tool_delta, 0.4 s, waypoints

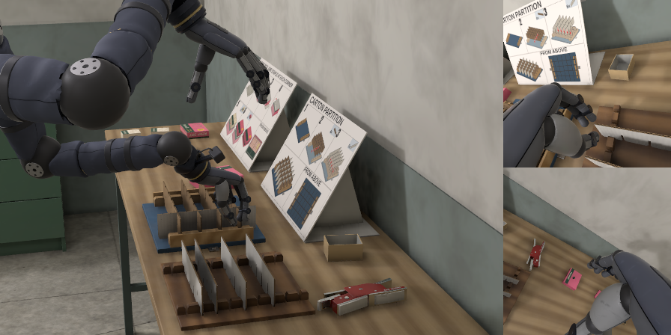R -45 326 1385, 0 100 0, 100 0 7, 96, tips 15 -12 123, 21 106 124, 4 106 125, -13 107 122, -28 104 102. L -37 680 1718, 25 96 -11, -65 8 -76, 13, tips 15 -33 125, 23 -61 126, 7 -61 125, -10 -41 66, -22 -39 60. Base. Camera 789, 0 31 95, 100 1 0

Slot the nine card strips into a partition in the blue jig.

R500500500 L571533519487505549501t500500500i500500500m500501500r500500500l500500500
